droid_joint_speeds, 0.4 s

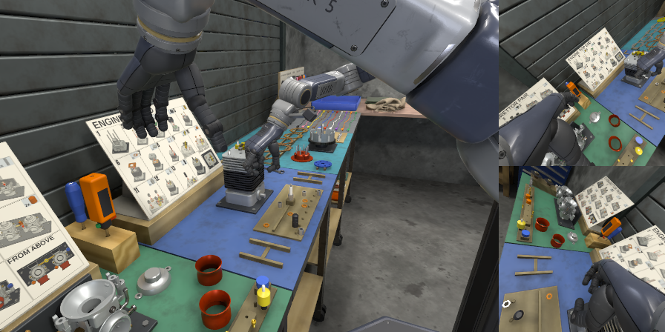R joints 16 65 -90 83 52 -52 22, 496 81 147, 0 0 -100, 63 78 0, 15, tips 17 25 106, 17 67 107, 6 44 74, -10 40 66, -21 39 59. L joints 80 75 -55 81 92 -90 -20, 461 438 356, -6 -17 -98, -94 34 0, 96, tips 15 23 117, 21 -117 118, 4 -117 119, -13 -117 115, -28 -115 94. Torso joints 674. Base. Camera 231 735 457, 39 -84 -37, -91 -41 -4

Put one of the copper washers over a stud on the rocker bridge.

[-0.11, -0.14, -0.14, -0.45, 0.63, 0.40, -1.17, 0.86, 0.000, -0.004, 0.002, -0.001, 0.008, 0.002, 0.000, 0.000, 0.000, 0.000, 0.001, 0.001, -0.001, 0.002, 0.001, 0.00, 0.00, 0.00, 0.00, 0.00, 0.00, 0.00, 0.00, 0.000, 0.000, 0.000, 0.000, 0.000, 0.000, 0.000, 0.000, 0.000, 0.000, 0.000, 0.000, 0.000, 0.000, 0.000, 0.000, 0.000, 0.000, 0.000]
